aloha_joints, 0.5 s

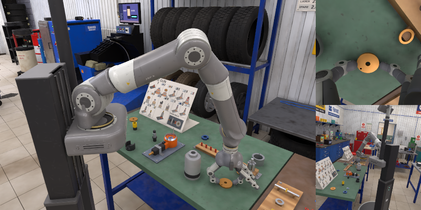R joints 17 58 18 101 -44 31 30, 592 -20 11, 0 0 -100, 98 -21 0, 55, tips 0 -40 163, 30 124 157, 0 39 166, -30 125 157. Torso joints 919. Base. Camera 229 -784 752, 8 91 -40, 100 -9 -2
[0.291, 1.020, 0.314, 1.760, -0.765, 0.534, 0.527, 0.36, 0.000, -0.040, 0.163, 0.030, 0.124, 0.157, 0.000, 0.039, 0.166, -0.030, 0.125, 0.157, 0.919, 0.000, 0.000, 0.000]

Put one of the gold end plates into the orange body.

[0.290, 1.022, 0.312, 1.759, -0.765, 0.531, 0.529, 0.22, 0.000, -0.034, 0.160, 0.030, 0.118, 0.163, 0.000, 0.032, 0.164, -0.030, 0.119, 0.162, 0.919, 0.000, 0.000, 0.000]
